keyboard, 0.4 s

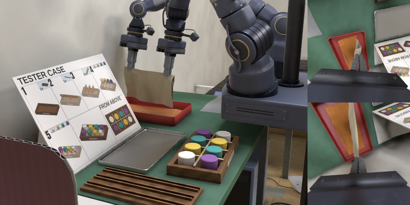R -96 286 1477, -15 97 -17, -65 -23 -72, 2. L 45 286 1349, -17 98 -7, -65 -16 -74, 2. Base. Camera 472, -1 28 96, 100 2 0

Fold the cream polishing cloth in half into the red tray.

R> a22 f4 s35 k1 q8 j1 z3 L> a5 f3 s14 q8 j2 z3
